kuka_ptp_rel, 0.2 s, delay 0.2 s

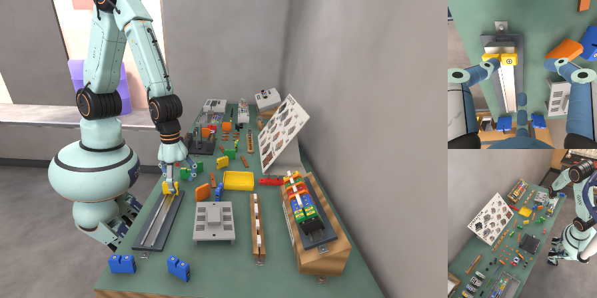R joints 39 16 132 14 23 -13, 272 -233 905, 6 -4 -100, 77 -63 7, 75, tips 0 -46 146, 39 23 147, -40 23 147. Torso joints 272. Base. Camera 369 -856 1328, 8 90 -44, 100 -8 1

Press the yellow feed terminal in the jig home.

PTP_REL {A1 -0.13, A2 1.91, A3 -0.28, A4 1.06, A5 -1.52, A6 -1.01}
GRIP(75.2)
